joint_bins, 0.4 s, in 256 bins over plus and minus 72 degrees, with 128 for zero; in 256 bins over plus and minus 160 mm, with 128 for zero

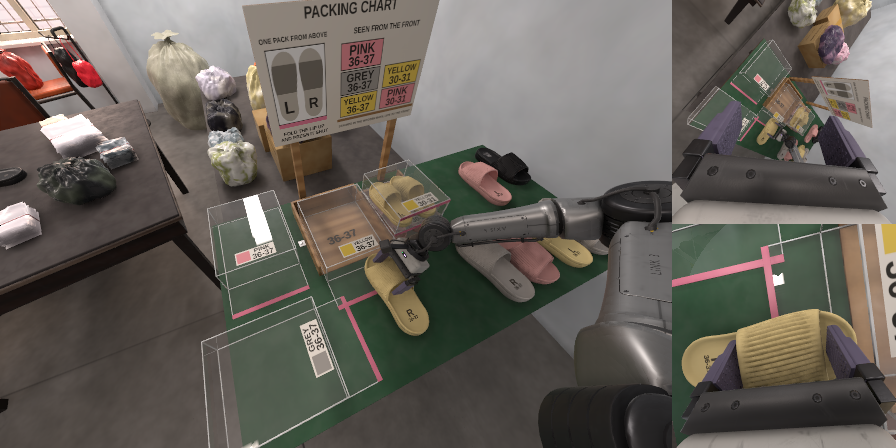R joints 92 82 -124 119 -74 37 -58, 372 -337 57, 12 56 -82, 98 -22 0, 94. L joints 129 38 -75 87 104 -91 86, 505 168 654, 55 -33 -76, 30 -77 56, 94. Torso joints 261. Base. Head -36 52. Camera 221 -44 660, 50 -36 -79, -59 -81 0

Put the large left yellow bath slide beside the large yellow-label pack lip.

131 132 130 130 128 133 129 255 128 128 128 128 128 128 128 255 128 128 128 128 128 128
